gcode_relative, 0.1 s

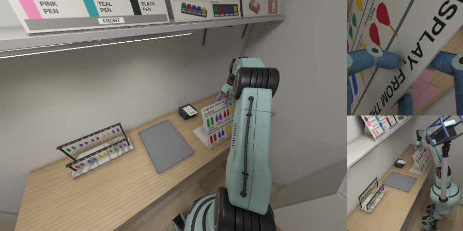R 404 -476 239, 0 0 -100, 100 -3 0, 8, tips 0 -16 133, 9 5 133, -8 5 134. Base. Camera 42 167 739, 61 -38 -70, -53 -85 0

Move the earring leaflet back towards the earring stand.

G91 G1 X0.0 Y0.0 Z0.0 A0.0 B0.0 C0.0 S0.0
M100 (thumb) 0.0 -3.1 -0.9
M100 (middle) -1.0 0.3 -0.4
